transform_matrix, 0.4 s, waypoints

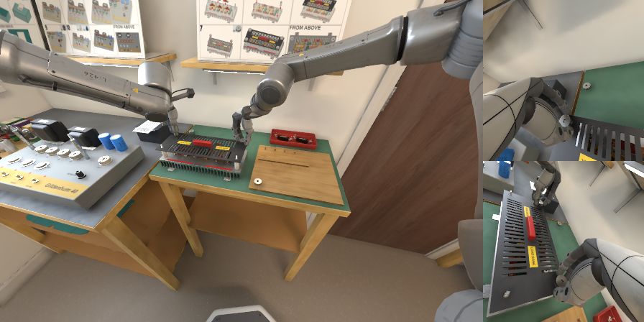R 633 -55 95, -1 0 -100, 85 53 -1, 21, tips 15 32 135, 26 69 136, 6 69 136, -11 44 71. L 718 206 97, 0 -1 -100, -91 -41 0, 21, tips 16 -32 134, 26 -69 136, 7 -70 135, -11 -43 71. Base. Head -5 41. Camera 141 -9 421, 75 -6 -65, -8 -100 0
right matrix: -0.530 0.848 -0.007 0.633 0.848 0.530 -0.002 -0.055 0.002 -0.007 -1.000 0.095; gripper: 0.021; thumb: 0.015 0.032 0.135; index: 0.026 0.069 0.136; middle: 0.006 0.069 0.136; ring: -0.011 0.044 0.071
left matrix: 0.407 -0.913 0.001 0.718 -0.913 -0.407 -0.006 0.206 0.006 0.002 -1.000 0.097; gripper: 0.021; thumb: 0.016 -0.032 0.134; index: 0.026 -0.069 0.136; middle: 0.007 -0.070 0.135; ring: -0.011 -0.043 0.071
base: 0.000 0.000 0.000
head: -0.082 0.708

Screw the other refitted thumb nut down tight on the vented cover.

right matrix: -0.547 0.837 -0.003 0.632 0.837 0.547 0.002 -0.054 0.003 -0.001 -1.000 0.096; gripper: 0.003; thumb: 0.016 0.048 0.130; index: 0.024 0.060 0.133; middle: 0.006 0.062 0.132; ring: -0.011 0.044 0.068
left matrix: 0.431 -0.902 0.001 0.716 -0.902 -0.431 0.003 0.208 -0.002 -0.002 -1.000 0.097; gripper: 0.004; thumb: 0.017 -0.049 0.129; index: 0.025 -0.059 0.133; middle: 0.007 -0.063 0.133; ring: -0.011 -0.043 0.068
